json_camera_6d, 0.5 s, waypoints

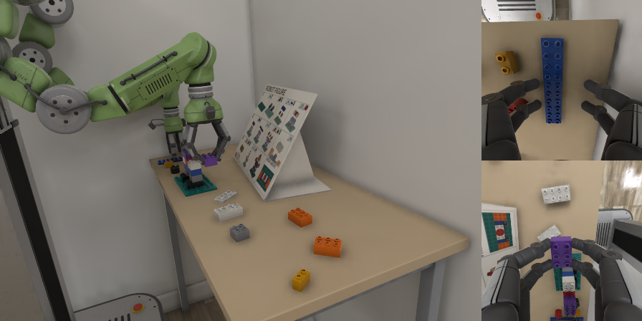R -84 -11 818, 8 95 30, -93 18 -32, 24, tips 19 -21 145, 18 20 146, -18 20 145, -18 -20 146. L -251 -28 1251, 7 95 31, -34 -27 90, 62, tips 19 39 141, 18 -39 141, -18 -39 140, -18 40 140. Base. Camera 363, -8 -95 -31
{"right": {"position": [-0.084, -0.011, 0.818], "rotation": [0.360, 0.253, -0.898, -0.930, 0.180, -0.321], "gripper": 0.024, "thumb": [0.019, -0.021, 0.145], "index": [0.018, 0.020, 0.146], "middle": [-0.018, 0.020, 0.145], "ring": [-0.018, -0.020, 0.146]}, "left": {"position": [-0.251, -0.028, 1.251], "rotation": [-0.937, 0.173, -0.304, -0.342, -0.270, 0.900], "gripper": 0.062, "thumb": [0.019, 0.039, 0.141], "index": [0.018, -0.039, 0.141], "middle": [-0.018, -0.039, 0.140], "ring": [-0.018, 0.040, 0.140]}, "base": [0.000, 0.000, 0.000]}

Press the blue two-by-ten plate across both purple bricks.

{"right": {"position": [-0.135, -0.040, 0.911], "rotation": [0.388, 0.252, -0.887, -0.918, 0.185, -0.350], "gripper": 0.010, "thumb": [0.019, 0.012, 0.128], "index": [0.018, -0.027, 0.116], "middle": [-0.018, -0.024, 0.118], "ring": [-0.018, 0.025, 0.117]}, "left": {"position": [-0.251, -0.028, 1.251], "rotation": [-0.936, 0.174, -0.305, -0.343, -0.270, 0.900], "gripper": 0.063, "thumb": [0.019, 0.039, 0.141], "index": [0.018, -0.039, 0.141], "middle": [-0.018, -0.039, 0.140], "ring": [-0.018, 0.039, 0.140]}, "base": [0.000, 0.000, 0.000]}
